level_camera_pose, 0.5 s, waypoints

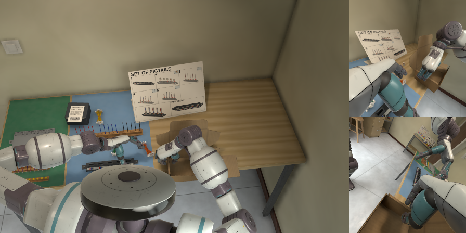R -17 1526 945, 4 99 12, -100 4 -7, 23, tips 20 27 153, 25 72 153, 4 69 153. L -181 1454 927, 51 82 -27, -46 0 -89, 119, tips 22 13 151, 30 -129 153, 6 -131 154. Base. Camera 2403, 1 78 63, 100 -1 0
R496881486504599512400504493023t500500500i500500500m500500500 L455863482551582473454500411119t500500500i500500500m500500500 B500500500

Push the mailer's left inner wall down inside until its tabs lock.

R503874486525597505403525494035t501501500i504511501m501513501 L455864482551582473454499411119i500499500m500501500
